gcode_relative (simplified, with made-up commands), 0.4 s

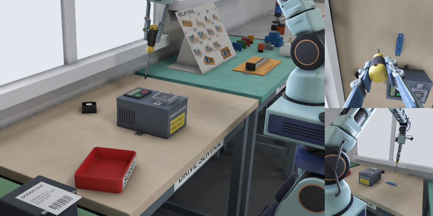R 611 -44 249, 10 12 -99, -93 -34 -14, 30. Base. Camera -253 1296 593, 48 -80 -36, -85 -53 3

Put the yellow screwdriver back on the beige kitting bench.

G91 G1 X26.4 Y-35.3 Z-19.4 A3.6 B4.1 C-31.0 S22.3
